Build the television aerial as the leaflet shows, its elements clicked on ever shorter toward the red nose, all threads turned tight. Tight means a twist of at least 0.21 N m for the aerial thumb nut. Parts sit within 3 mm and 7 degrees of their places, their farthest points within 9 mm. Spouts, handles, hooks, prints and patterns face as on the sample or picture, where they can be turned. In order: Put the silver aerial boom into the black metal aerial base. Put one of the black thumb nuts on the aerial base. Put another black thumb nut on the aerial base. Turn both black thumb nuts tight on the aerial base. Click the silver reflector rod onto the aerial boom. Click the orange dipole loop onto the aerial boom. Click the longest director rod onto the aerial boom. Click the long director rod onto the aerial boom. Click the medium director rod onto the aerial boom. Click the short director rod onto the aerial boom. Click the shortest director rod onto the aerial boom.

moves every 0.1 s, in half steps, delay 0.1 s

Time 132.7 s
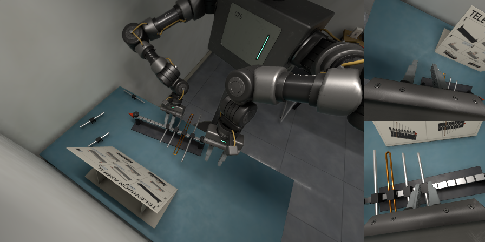C556 R495693366480582446407500536018e455618438 L537643303488594468406500535034e581543291

hold
hold
hold
R501498502500500500500
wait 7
R500500500500500500516
hold
hold
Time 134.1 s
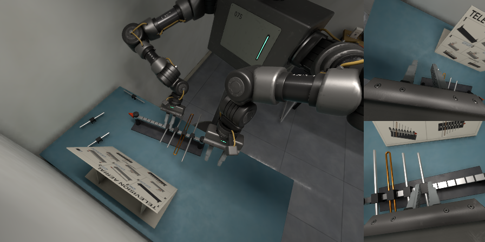C556 R495693366480582446407500536018e455618438 L537642304488594468406500535034e581543291

hold
R500500500
hold
R499494503
R495472508500498500500
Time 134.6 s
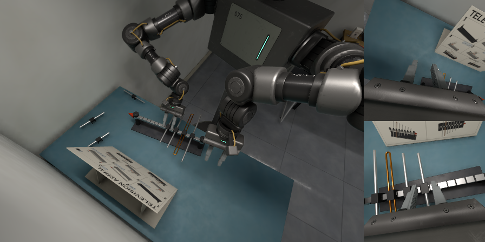C556 R495693366480582446407500536034e455618438 L537642304488594468406500535034e581543291

R487452516500502500500
R472450530500514500500
R461460542502526499500e495446474
R454478547503534501500e499442458
R454492547501540502500e507442441
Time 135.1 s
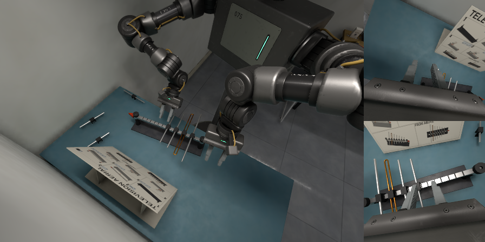C556 R488682374473582450412501548034e452607434 L537642304488594468406500535034e581543291

R456502546501542502500e513446436
R455504544501542502500e520448435
R455508544501542502500e519456442
R456510546500542500500e522462450
R457510547500540500500e520466458
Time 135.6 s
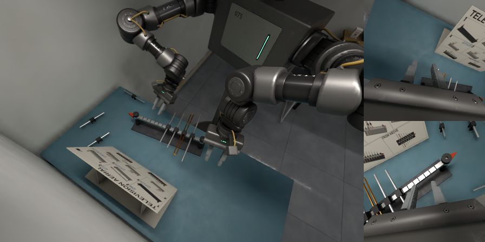C556 R478683386457582462435501576034e456595421 L537642304487594468406500535034e581543291

R457512547503540501500e519472464
R458510546503540501500e513476472
R458510546501540502500e512478475
R460510548500540500500e512478482
R460510548500540500500e508478487
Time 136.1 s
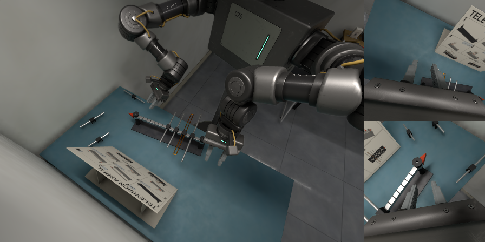C556 R467686397446582479464500593034e459589415 L537642304487594468406500535034e581543291

R461510547500540500500e506480491
R461508547501540502500
R462510548502542499500
R462510548502540499500
R461512547500540500500
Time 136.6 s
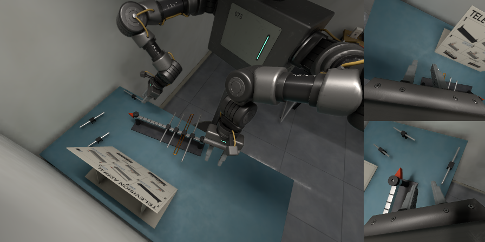C556 R458688408443582497496500600034e459587415 L537643304487594468406500535034e581543291

R464512547500538500500
R466512546500540500500
R466512546500540500500
R465514545500540500500
R463516546500538500500e486504530
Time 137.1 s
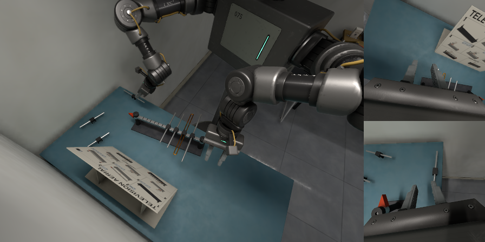C556 R449692420445582517530500595034e453588424 L537642304487594468406500535034e581543291

R463520546500538500500
R464524547500536500500
R469526540500522500500e485526543
R475524531500508500500e487524539
R484516520
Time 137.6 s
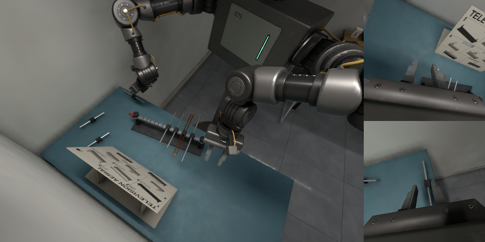C556 R441697431452582531554500584034e450591433 L537642304487594468406500535034e581543291

R494506506500500500500
hold
hold
hold
hold
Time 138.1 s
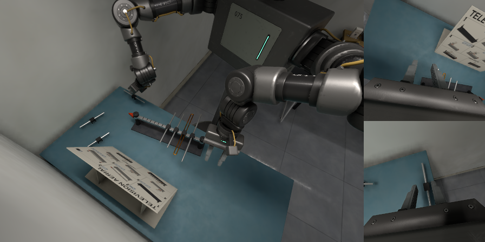C556 R439699432452582531554500584034e449593436 L537643303487594468406500535034e581543291

R496520505
R491540508
R491556508e504552514
R493554504e505554518
R499544503e507544510
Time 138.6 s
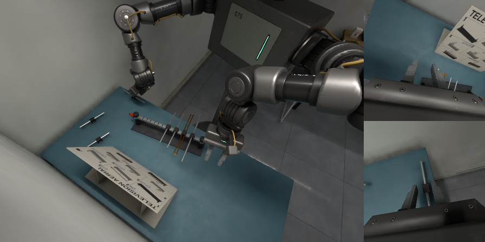C556 R438708434452582531554500584034e449602439 L537642304487594468406500535034e581543291

R498528501e505526504
hold
hold
R502500499
hold
hold
